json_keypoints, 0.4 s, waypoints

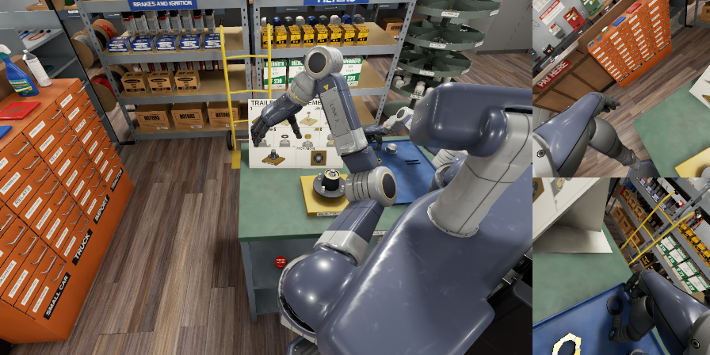R 578 -592 25, 0 1 -100, 99 10 0, 30, tips 16 16 107, 16 79 107, 6 44 75, -10 40 66, -21 39 60. L 484 6 375, 2 -10 -99, -56 -82 8, 96, tips 15 12 123, 21 -106 124, 4 -106 125, -13 -107 122, -28 -104 102. Base. Camera -29 370 813, 61 -39 -69, -55 -84 -2
{"right": {"points": [577.7, -593.2, 145.0, 552.8, -595.0, 24.9, 602.8, -589.8, 25.0], "thumb": [16.1, 15.9, 107.4], "index": [16.3, 78.7, 107.2], "middle": [6.0, 43.6, 74.7], "ring": [-9.8, 40.3, 66.4], "little": [-20.8, 38.9, 59.7]}, "left": {"points": [481.9, 18.0, 494.8, 451.4, -42.2, 379.8, 516.9, 53.2, 371.1], "thumb": [15.0, 12.0, 123.1], "index": [21.1, -105.6, 124.2], "middle": [4.0, -106.2, 125.3], "ring": [-12.6, -106.9, 121.5], "little": [-28.2, -104.4, 102.2]}, "base": [0.0, 0.0, 0.000]}

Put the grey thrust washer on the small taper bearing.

{"right": {"points": [577.8, -592.8, 119.7, 555.8, -594.5, -0.3, 600.2, -589.9, -0.2], "thumb": [16.1, 19.9, 106.4], "index": [16.3, 73.7, 107.2], "middle": [5.9, 43.6, 74.8], "ring": [-9.9, 40.4, 66.0], "little": [-21.4, 38.6, 59.2]}, "left": {"points": [482.0, 18.0, 494.6, 451.6, -42.2, 379.7, 517.1, 53.1, 370.9]}, "base": [0.1, -0.1, 0.000]}
